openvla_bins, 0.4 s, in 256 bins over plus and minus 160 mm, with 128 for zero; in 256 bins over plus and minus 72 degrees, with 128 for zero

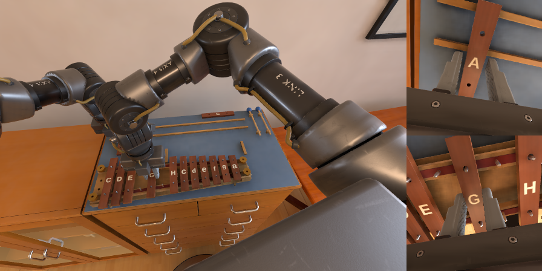R -166 126 567, 0 65 76, 99 -9 8, 23. L -325 13 701, -1 57 82, 99 -10 8, 33. Base. Camera 1522, 0 -65 -76

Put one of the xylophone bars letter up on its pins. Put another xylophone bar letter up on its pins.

128 128 128 128 128 128 87 128 128 128 128 128 128 0 128 128 128
